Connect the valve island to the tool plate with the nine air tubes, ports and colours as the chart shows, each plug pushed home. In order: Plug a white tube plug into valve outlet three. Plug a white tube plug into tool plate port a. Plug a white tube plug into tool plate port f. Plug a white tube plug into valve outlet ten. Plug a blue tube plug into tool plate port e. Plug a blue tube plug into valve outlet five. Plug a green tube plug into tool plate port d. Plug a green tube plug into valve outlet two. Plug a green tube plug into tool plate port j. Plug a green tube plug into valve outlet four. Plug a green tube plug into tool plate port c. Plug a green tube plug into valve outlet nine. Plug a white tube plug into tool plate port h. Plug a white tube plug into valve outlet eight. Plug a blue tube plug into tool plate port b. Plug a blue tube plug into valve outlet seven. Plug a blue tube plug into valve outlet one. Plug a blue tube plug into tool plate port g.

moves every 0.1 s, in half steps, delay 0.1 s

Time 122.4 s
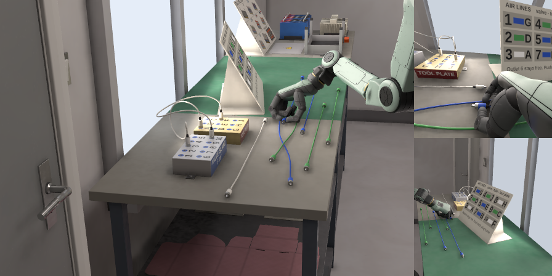C519 R558659735473587460417500556003t523540628i524572630m508552589r486548580e632616665

Rt500499500i500500501
Rt500507497i501494498m500500498r500500498
Rt501514493i502488494m500499496r500500496
Rt502518491i503485492
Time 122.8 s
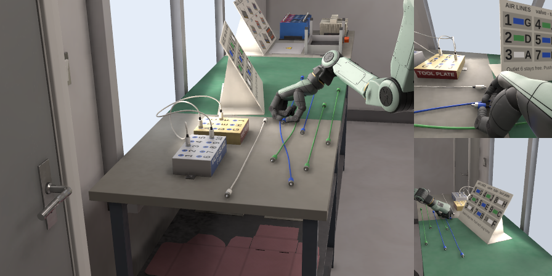C519 R558659735473587460417500556001t523541628i525570630m508552589r486548579e632616665

R501498497i503485492m500500496r500500496
R501488497m500500496r500500497
R500474500t501513493i495488494m500500496r500500497
R500466500t502509496i492494497m500500496r500501497
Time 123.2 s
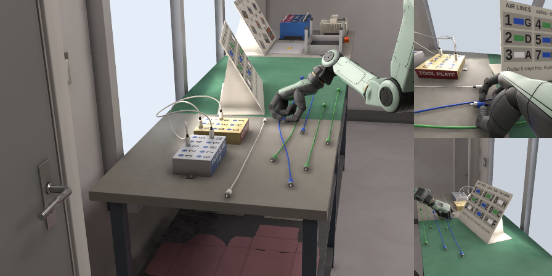C519 R558658735473587460417500556000t521543629i534567630m508552584r487548574e632616665

R500476500t503508496m500500496r500501497
R500492500500500500500t503510495i501490494m500500496r500501497
Rt503509496i502491495m500500497r500501497
Rt502507497i501493496m500501498r500501497
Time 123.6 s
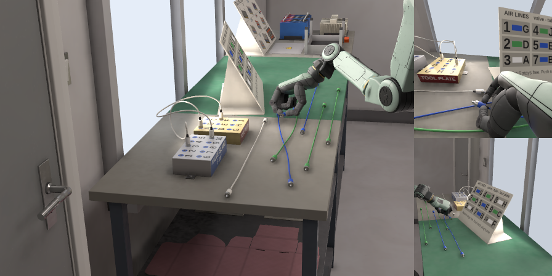C519 R558653735473588460417500556000t521543628i524569631m508552579r486549570e632616665

Rm500502498r500501498
Rr500502499
hold
hold
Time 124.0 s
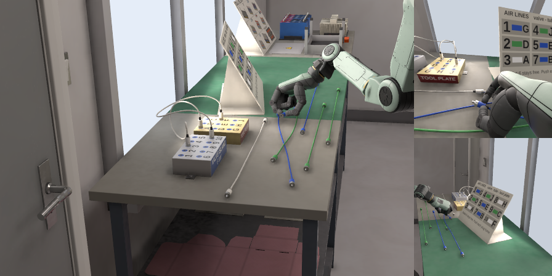C519 R558654735473587460417500556000t521543628i524569631m508554576r486551567e632616665

hold
hold
hold
hold
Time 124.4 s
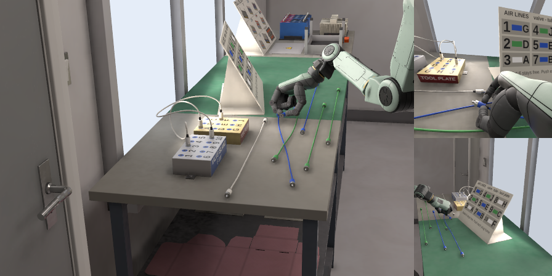C519 R558654735473587460417500556000t521543628i524569631m508554576r486552567e632616665

hold
hold
Rt501507497i502492495
hold
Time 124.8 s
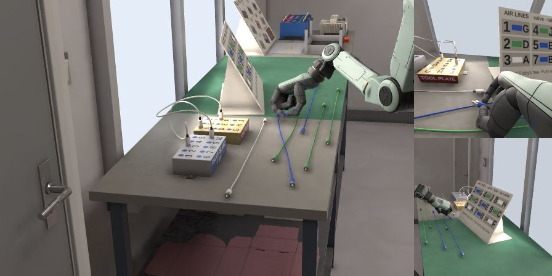C519 R558654735473587460417500556000t521543628i524569631m508554576r486552567e632616665

hold
hold
hold
hold
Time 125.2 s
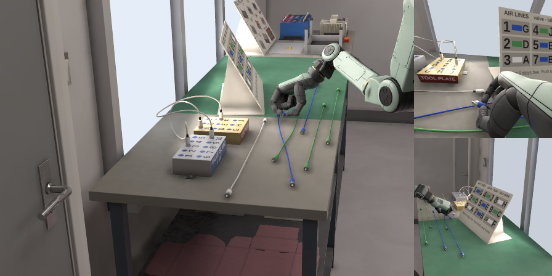C519 R558654735473587460417500556000t521543628i525569631m508554576r486552567e632616665

hold
hold
Rt500507497
hold
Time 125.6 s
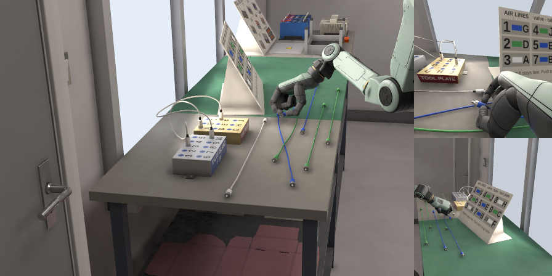C519 R558654735473587460417500556000t521543628i525569631m508554576r486552567e632616665

hold
hold
hold
hold
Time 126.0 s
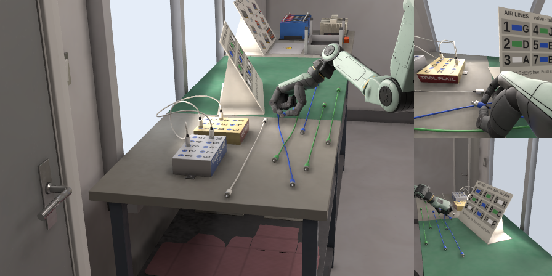C519 R558654735473587460417500556000t520543628i525569631m508554576r486552567e632616665

hold
hold
hold
hold
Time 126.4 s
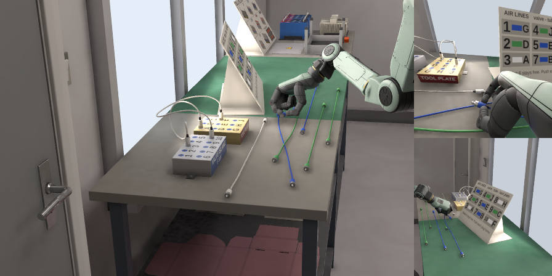C519 R558654735473587460417500556000t520543628i525569631m508554576r486552567e632616665

hold
hold
R497498499502498499500
R492496497507494497500
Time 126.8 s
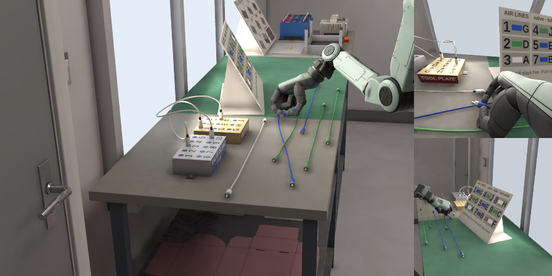C519 R558654735473587460417500556000t520543628i525569631m508554576r486552567e632616665

R483492492514486491500
R472486487523476487500
R461480483533468485500
R457478478539462484500
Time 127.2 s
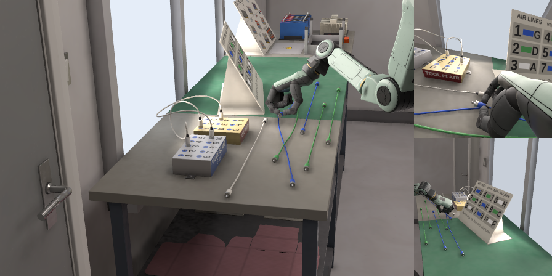C519 R555652734482593467411500546000t520543628i525569631m508554576r486552567e630616666

R455476479542460485500
R452476478541458489500
R454478477543458493500
R454480477546460499500t500508496i501490494
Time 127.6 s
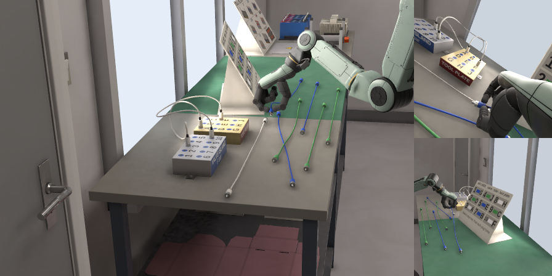C519 R546647730499600495401500517000t520543628i525569631m508554576r486552567e624615665

R454480477545460501500t501510495i502489493
R453478475545458506500t501512494i503487492
R452478474544458510500t501513493i503486491
R453478469544460513500t502515492i502484490
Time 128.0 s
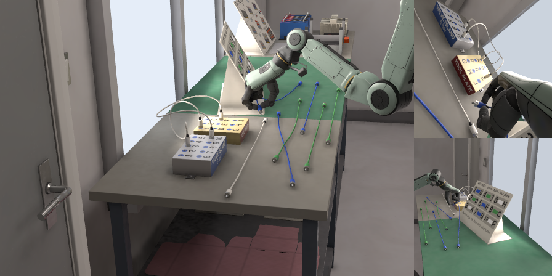C519 R535642727494595530401499485000t520543628i526569631m508554576r486552567e623616660

R452474467543460515500t502516492
R450474464541460521500i503484489
R448474465540462523500i504483489
R447474463539462526500
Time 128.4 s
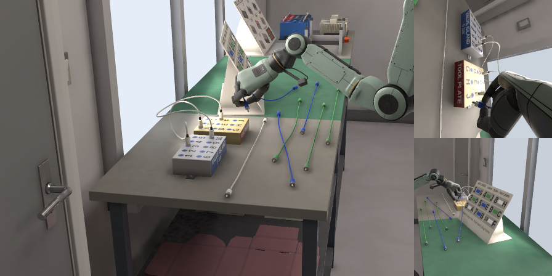C519 R523636720470579554411498454000t519543628i524569631m508554576r486552567e627617654

R447472463538460529500
R452474463534462530500
R455480470528466531500
R458504482521474526500
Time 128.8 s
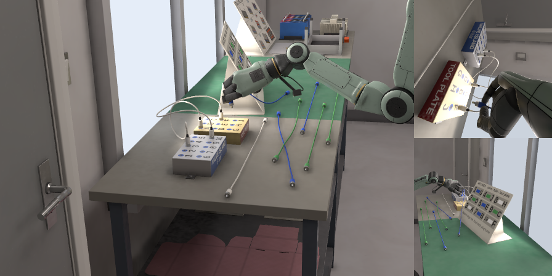C519 R510629712440552560429498430000t519543628i524569631m508554576r486552567e630618650

R464530495513482518500
R475538503507490510500
R486536507
R493522503t502514493i503485490
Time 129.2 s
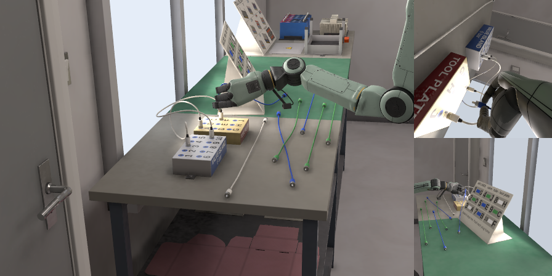C519 R502632709425536555440497420000t519543628i524569631m508554576r486552567e629618651

R500506500t501509496i502488493m500500499r500500499
R502500499t501507497i501491495
Rt501506497i497494496
Ri501492495
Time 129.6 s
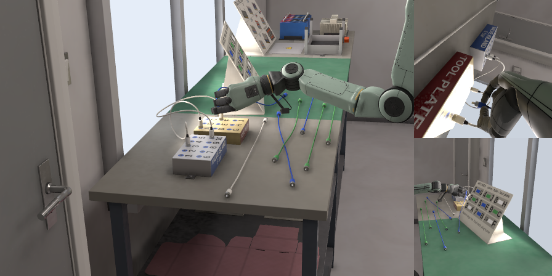C519 R501635710425536555440497420000t518543628i525569631m508554575r486552567e628618652

Rm500500501r500500501
hold
hold
hold
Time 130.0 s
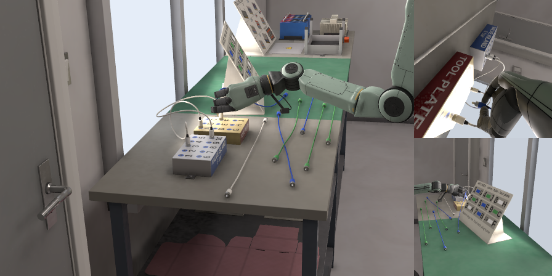C519 R501635710425536555440497420000t519543628i524569631m508554575r486552567e628618652

hold
hold
hold
hold
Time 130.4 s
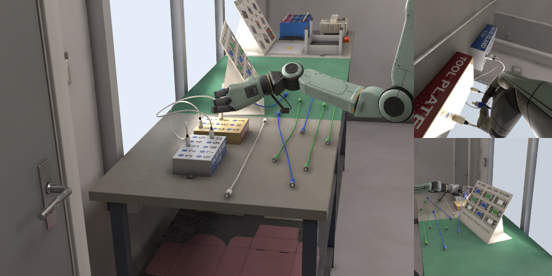C519 R501635710425536555440497420000t519543628i524569631m508554576r486552567e628618652

hold
hold
hold
R500510500493500499500
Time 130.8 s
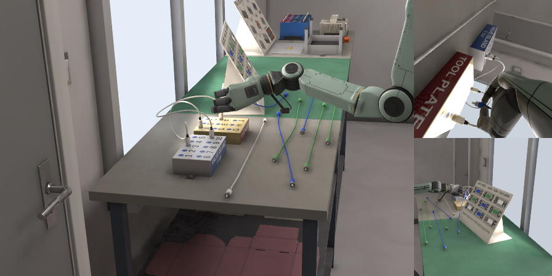C519 R501635710425536555440497420000t519543628i524569631m508554576r486552567e628618652

R501518502487500500500
R501520502489500501500
R500518500494498501500
R500516500
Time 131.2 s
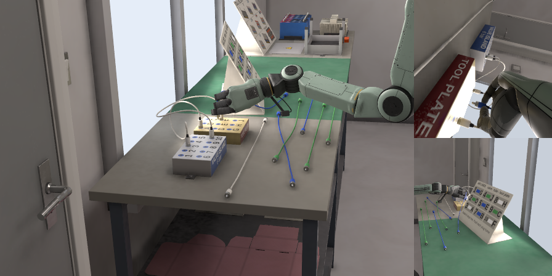C519 R501638710425540553440492420000t519543628i524569631m508554576r486552567e628618652

R500514500
R500512500
R500512500
R500508500
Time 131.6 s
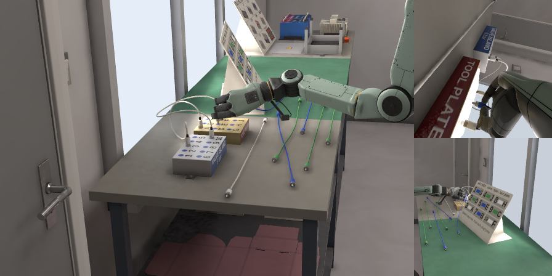C519 R501642710424540551441491420000t519543628i524569631m508554576r486552567e628618653

Rt502507497i502491494
Rt502509496i502489493
Rt502511495i502488492
Rt502512494i503486491
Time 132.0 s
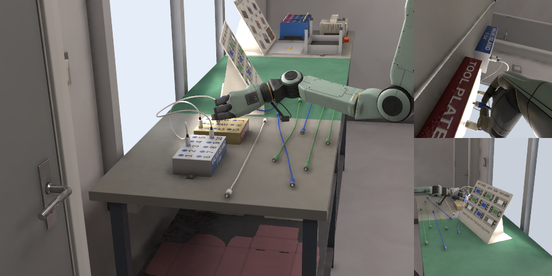C519 R501642710424540552441491420000t519543628i524569631m508554576r486552567e628618653

Rt503514493i504485490
Rt503516492i504483489
hold
hold
